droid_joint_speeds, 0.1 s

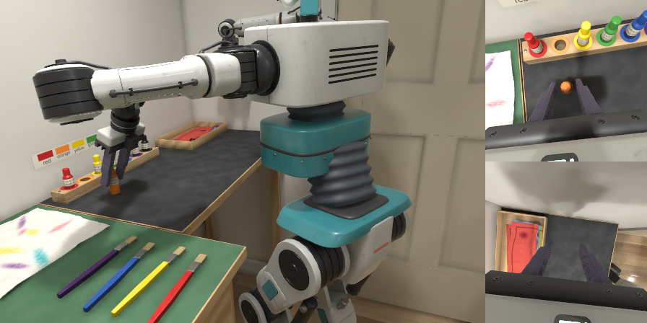R joints 112 12 -115 56 -73 86 -81, 619 -154 177, 13 -16 -98, -86 -50 -4, 60. L joints 87 94 -99 132 57 -73 75, 389 437 48, 38 22 -90, 50 -87 0, 43. Torso joints 306. Base. Camera -541 647 397, 77 -54 -34, -59 -80 -5

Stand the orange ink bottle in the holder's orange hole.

[0.00, 0.00, 0.00, 0.00, 0.00, 0.00, 0.00, 0.53, 0.00, 0.00, 0.00, -0.01, 0.00, 0.01, 0.00, 0.69, 0.000, 0.000, 0.000, 0.00]
